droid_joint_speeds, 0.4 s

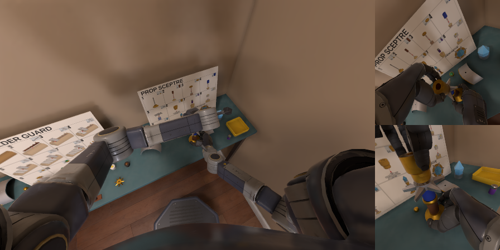R joints 90 18 -132 75 -54 -28 145, 475 -99 815, 46 55 -69, 78 -63 1, 29, tips 21 18 125, 18 77 125, 7 45 63, -10 42 56, -22 42 51. L joints -10 53 -77 72 15 -91 92, 477 -95 965, -1 0 -100, -97 -25 1, 33, tips 15 -22 124, 24 -71 125, 6 -69 125, -10 -40 63, -21 -39 57. Torso joints 725. Base. Camera 98 -10 1573, 53 -7 -84, -12 -99 0

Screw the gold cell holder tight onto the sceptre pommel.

[0.00, 0.00, 0.00, 0.00, 0.00, 0.00, 0.00, 0.86, 0.000, 0.000, 0.000, 0.000, 0.000, 0.000, 0.000, 0.000, 0.000, 0.000, 0.000, 0.000, 0.000, 0.000, 0.000, 0.77, 0.11, -0.46, 0.38, 0.64, 1.26, -1.79, 0.82, 0.000, 0.000, 0.000, -0.001, 0.003, -0.002, 0.000, 0.003, 0.000, 0.000, 0.000, -0.010, -0.001, -0.002, -0.007, 0.000, 0.000, 0.000, 0.000]
